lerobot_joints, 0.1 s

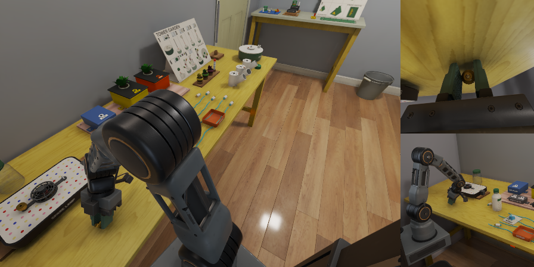R joints -12 12 128 34 53 -129, 360 148 19, -20 42 -89, -89 -45 -1, 22. Torso joints 288. Base. Camera -4 106 588, 49 -53 -69, -73 -68 0
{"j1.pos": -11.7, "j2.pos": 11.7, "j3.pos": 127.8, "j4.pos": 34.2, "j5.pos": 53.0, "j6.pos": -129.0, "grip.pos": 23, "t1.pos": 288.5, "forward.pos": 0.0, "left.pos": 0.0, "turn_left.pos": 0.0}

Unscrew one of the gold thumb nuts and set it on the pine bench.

{"j1.pos": -11.7, "j2.pos": 11.7, "j3.pos": 127.9, "j4.pos": 34.2, "j5.pos": 52.9, "j6.pos": -129.1, "grip.pos": 39, "t1.pos": 288.5, "forward.pos": 0.0, "left.pos": 0.0, "turn_left.pos": 0.0}
